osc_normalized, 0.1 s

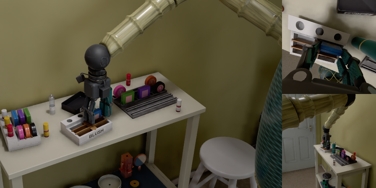R 754 89 63, 0 0 -100, -25 -97 0, 60. Base. Camera -5 1143 953, 41 -75 -52, -85 -52 6

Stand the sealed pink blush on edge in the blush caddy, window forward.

[0.000, -0.003, 0.046, 0.000, 0.000, 0.000, -0.08, 0.000, 0.000, 0.000]
